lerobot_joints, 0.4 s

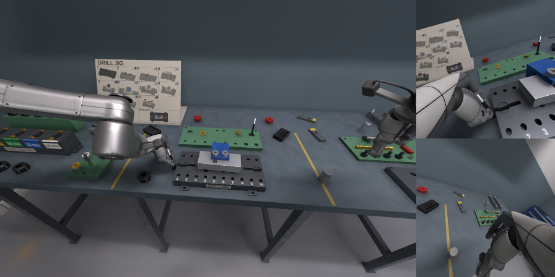R joints 129 98 -111 127 -100 90 -87, 461 -382 191, 0 -1 -100, 71 -71 0, 20, tips 16 25 122, 17 76 123, 7 47 80, -11 43 71. L joints 93 78 -92 134 -126 55 -74, 501 166 46, 4 -34 -94, -99 -12 0, 0, tips 17 -39 134, 17 -59 136, 7 -48 69, -11 -46 61. Torso joints 617. Base. Head 5 40. Camera 138 7 465, 76 7 -65, 9 -100 0
{"right_j1.pos": 129.1, "right_j2.pos": 98.0, "right_j3.pos": -111.3, "right_j4.pos": 127.0, "right_j5.pos": -100.3, "right_j6.pos": 89.8, "right_j7.pos": -87.1, "right_grip.pos": 19, "right_thumb_x.pos": 15.6, "right_thumb_y.pos": 25.4, "right_thumb_z.pos": 121.9, "right_index_x.pos": 17.4, "right_index_y.pos": 76.4, "right_index_z.pos": 123.3, "right_middle_x.pos": 7.1, "right_middle_y.pos": 46.8, "right_middle_z.pos": 80.4, "right_ring_x.pos": -11.0, "right_ring_y.pos": 43.3, "right_ring_z.pos": 70.9, "left_j1.pos": 93.1, "left_j2.pos": 77.5, "left_j3.pos": -92.3, "left_j4.pos": 134.3, "left_j5.pos": -126.1, "left_j6.pos": 54.6, "left_j7.pos": -73.7, "left_grip.pos": 0, "left_thumb_x.pos": 16.7, "left_thumb_y.pos": -39.4, "left_thumb_z.pos": 134.3, "left_index_x.pos": 17.4, "left_index_y.pos": -59.0, "left_index_z.pos": 135.8, "left_middle_x.pos": 6.9, "left_middle_y.pos": -48.4, "left_middle_z.pos": 68.9, "left_ring_x.pos": -10.9, "left_ring_y.pos": -46.2, "left_ring_z.pos": 60.8, "t1.pos": 616.6, "forward.pos": 0.0, "left.pos": 0.0, "turn_left.pos": 0.0, "pan.pos": 5.0, "tilt.pos": 40.1}

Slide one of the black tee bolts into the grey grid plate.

{"right_j1.pos": 129.1, "right_j2.pos": 98.1, "right_j3.pos": -111.3, "right_j4.pos": 127.0, "right_j5.pos": -100.2, "right_j6.pos": 89.8, "right_j7.pos": -87.1, "right_grip.pos": 20, "right_thumb_x.pos": 15.5, "right_thumb_y.pos": 24.9, "right_thumb_z.pos": 121.9, "right_index_x.pos": 17.5, "right_index_y.pos": 76.4, "right_index_z.pos": 123.4, "right_middle_x.pos": 7.1, "right_middle_y.pos": 46.8, "right_middle_z.pos": 80.5, "right_ring_x.pos": -11.0, "right_ring_y.pos": 43.3, "right_ring_z.pos": 71.0, "left_j1.pos": 94.4, "left_j2.pos": 71.7, "left_j3.pos": -90.6, "left_j4.pos": 136.3, "left_j5.pos": -127.5, "left_j6.pos": 66.7, "left_j7.pos": -64.6, "left_grip.pos": 0, "left_thumb_x.pos": 17.1, "left_thumb_y.pos": -46.5, "left_thumb_z.pos": 131.5, "left_index_x.pos": 18.5, "left_index_y.pos": -52.0, "left_index_z.pos": 133.2, "left_middle_x.pos": 6.8, "left_middle_y.pos": -48.4, "left_middle_z.pos": 68.8, "left_ring_x.pos": -10.9, "left_ring_y.pos": -46.2, "left_ring_z.pos": 60.7, "t1.pos": 616.6, "forward.pos": 0.0, "left.pos": 0.0, "turn_left.pos": 0.0, "pan.pos": 4.9, "tilt.pos": 40.1}
